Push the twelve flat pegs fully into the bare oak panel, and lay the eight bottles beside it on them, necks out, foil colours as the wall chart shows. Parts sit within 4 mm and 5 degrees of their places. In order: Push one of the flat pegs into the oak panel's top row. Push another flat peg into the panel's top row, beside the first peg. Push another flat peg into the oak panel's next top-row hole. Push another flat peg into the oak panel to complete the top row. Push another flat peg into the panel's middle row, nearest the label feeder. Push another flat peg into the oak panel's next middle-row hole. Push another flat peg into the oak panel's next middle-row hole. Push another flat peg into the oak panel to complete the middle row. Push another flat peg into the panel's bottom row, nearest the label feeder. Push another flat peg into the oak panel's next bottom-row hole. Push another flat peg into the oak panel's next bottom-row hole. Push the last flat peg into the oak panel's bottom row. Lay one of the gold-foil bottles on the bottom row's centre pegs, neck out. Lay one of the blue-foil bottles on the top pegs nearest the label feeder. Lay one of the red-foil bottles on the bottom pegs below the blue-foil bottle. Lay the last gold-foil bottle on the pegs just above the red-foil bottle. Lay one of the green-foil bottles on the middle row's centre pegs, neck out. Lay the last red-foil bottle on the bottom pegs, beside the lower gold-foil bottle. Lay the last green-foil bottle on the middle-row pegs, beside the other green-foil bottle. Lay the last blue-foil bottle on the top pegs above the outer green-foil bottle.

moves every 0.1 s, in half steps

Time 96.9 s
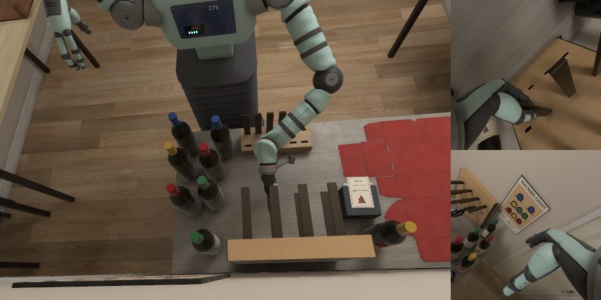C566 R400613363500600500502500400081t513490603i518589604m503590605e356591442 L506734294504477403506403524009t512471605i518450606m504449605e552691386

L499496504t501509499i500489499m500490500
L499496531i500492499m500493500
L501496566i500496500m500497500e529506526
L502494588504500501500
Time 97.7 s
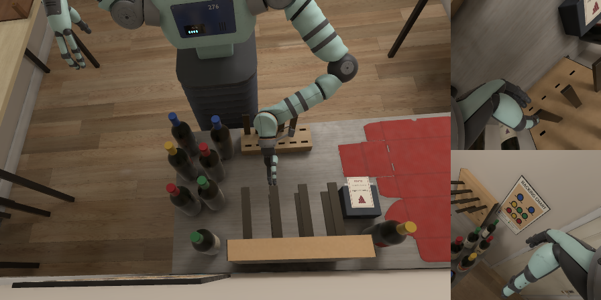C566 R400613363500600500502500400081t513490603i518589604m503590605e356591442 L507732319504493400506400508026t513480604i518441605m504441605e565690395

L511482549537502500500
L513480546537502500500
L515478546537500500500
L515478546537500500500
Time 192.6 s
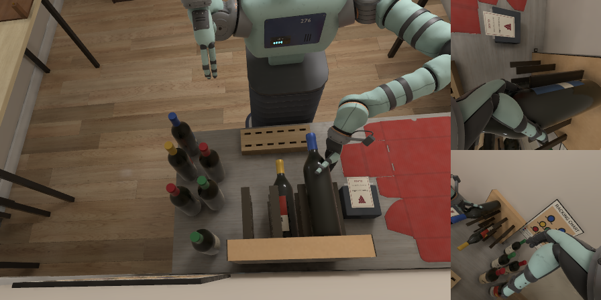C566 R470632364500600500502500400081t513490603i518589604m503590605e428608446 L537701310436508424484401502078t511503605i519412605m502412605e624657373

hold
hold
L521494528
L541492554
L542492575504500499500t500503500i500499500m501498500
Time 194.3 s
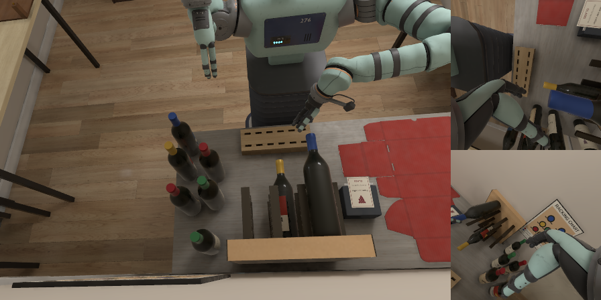C566 R470632365500600500502500400081t513490603i518589604m503590605e428608446 L526703352441550436498420439081t512510603i518412605m503411605e619645374

L449500530530490516500
L447500527530490516500
L444500523529488518500
L442502517527486519500
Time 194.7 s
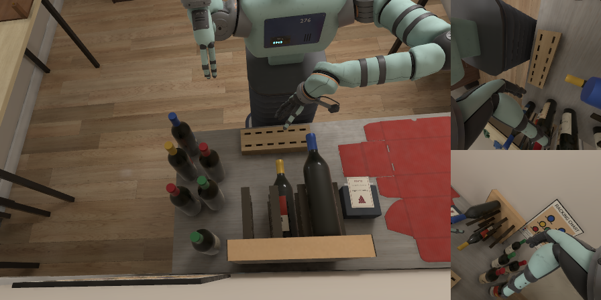C566 R470632364500600500502500400081t513490603i518589604m503590605e428608446 L514704358440557444513437423081t512510603i518412605m503411605e611649369

L441504513525484519500
L441504509523482519500e462524484
L440506506522480517500e462518486
L440508506520480518500
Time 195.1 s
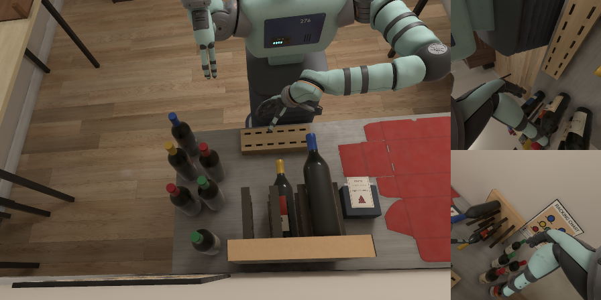C566 R470632364500600500502500400081t513490603i518589604m503590605e428609446 L500706359440560446531456416081t512510603i518412605m503411605e602654366

L441510503520478518500
L443512503520476516500
L443512501518474514500
L445512500517472512500
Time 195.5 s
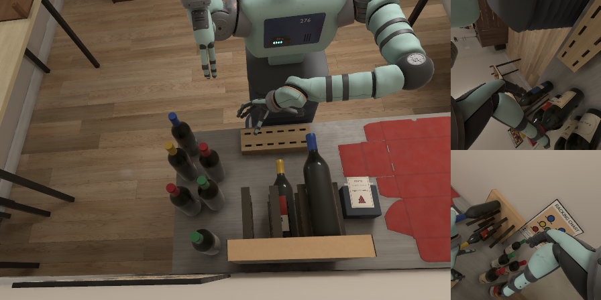C566 R470632364500600500502500400081t513490603i518589604m503590605e428608446 L486709359443561445551474418081t512510603i518412605m503411605e592658364

L444514498517472512500
L446516498517470511500
L450516497516470509500
L452516495516470507500
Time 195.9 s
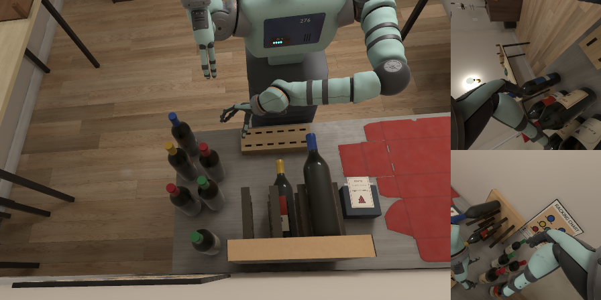C566 R470632365500600500502500400081t513490603i518589604m503590605e428608446 L474713359451566442569489429081t512510603i518412605m503411605e581663363

L451518493517470504500
L448526489517470502500
L443532484515472501500
L452536478511480502500
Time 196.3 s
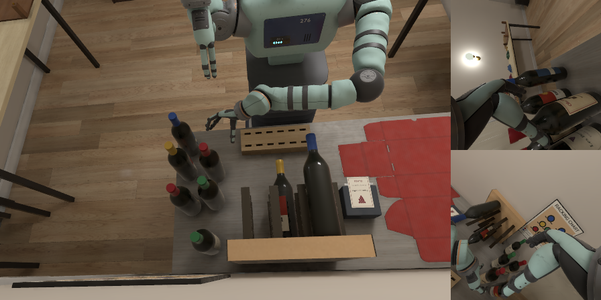C566 R470632364500600500502500400081t513490603i518589604m503590605e428608446 L462720356463573443583499445081t512510603i518412605m503411605e568672365

L466536479504488501500
L485522487
hold
hold
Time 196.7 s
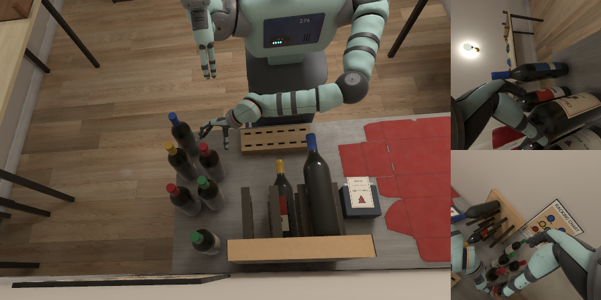C566 R470632364500600500502500400081t513490603i518589604m503590605e428608446 L457725353466575443586500449081t512510603i518412605m503411605e563676367

hold
hold
hold
L493514489
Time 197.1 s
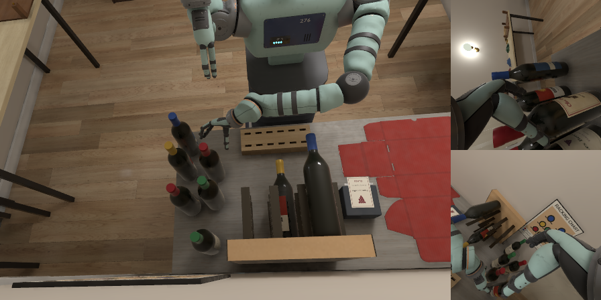C566 R470632365500600500502500400081t513490603i518589604m503590605e428608446 L457725353466574442586500449081t512510603i518412605m503411605e563676367

L486532474
L483540471
L485544471
L486542473
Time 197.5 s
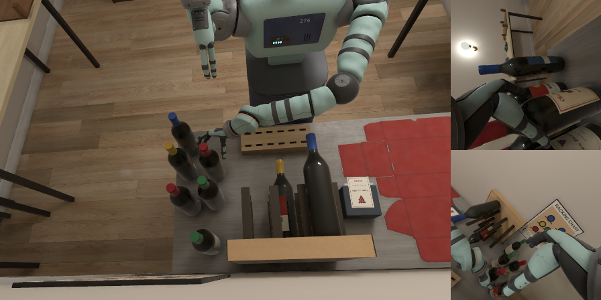C566 R470632364500600500502500400081t513490603i518589604m503590605e428608446 L453734346466574442586500449081t512510603i518412605m503411605e557681370

L486536476
L489530480
L492524483
L496512493
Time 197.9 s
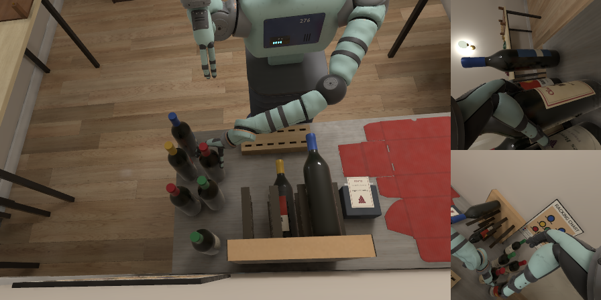C566 R470632365500600500502500400081t513490603i518589604m503590605e428608446 L450742341466574442586500449081t512510603i518412605m503411605e551688374

L500502500
Li500498499
Lt500498501i499500500m500503500
Lm500505500
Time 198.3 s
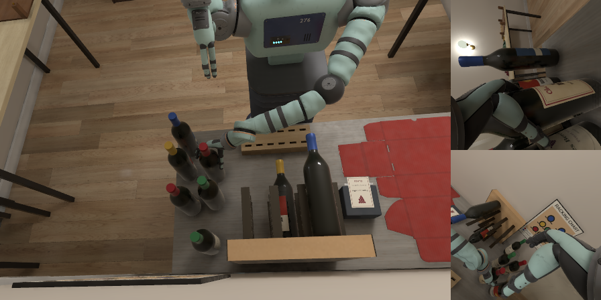C566 R470632365500600500502500400081t513490603i518589604m503590605e428608446 L450742341466574442586500449081t513510603i518412605m503411605e551689375

Lt500499500
Lm500505500
Lt500501500m500505500
Lm500505500
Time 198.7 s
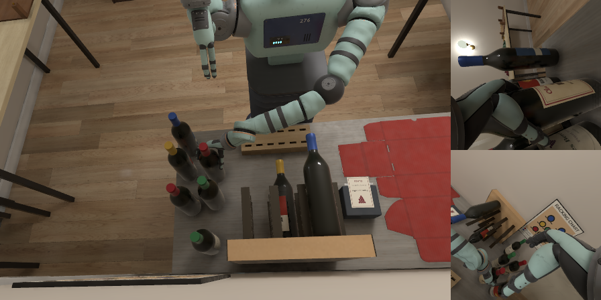C566 R470632364500600500502500400081t513490603i518589604m503590605e428608446 L450743340466574442586500449081t513510603i517412605m503418605e551689375

Lm500505500
Lm500505500
Lm500505500
Lt500485503i500507502m500503500
Lt501472504i500515504m500507500
Lt501464502i500520503m500511499
